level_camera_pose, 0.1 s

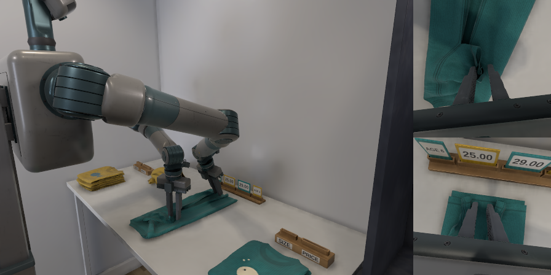R 45 552 1216, 28 90 32, 67 5 -74, 20. L -142 546 984, -3 100 3, 92 4 -39, 26. Base. Camera 582, 0 22 98, 100 2 0
R511638554528590532567505426020 L464637496497600503592504461026 B500500500

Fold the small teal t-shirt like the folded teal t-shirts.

R512636552531591527567500425020 L466634494499600500592501461026
